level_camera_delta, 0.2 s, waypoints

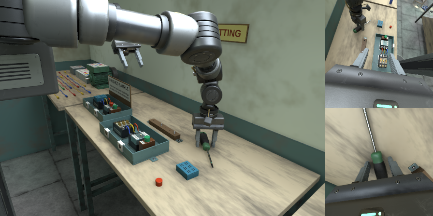R 176 436 740, 0 100 0, -100 0 0, 51. L -116 162 897, 37 71 -60, -85 0 -53, 58. Camera 1272, 1 36 93, 100 -2 0

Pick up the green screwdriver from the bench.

R500500500500500500500 L500500500
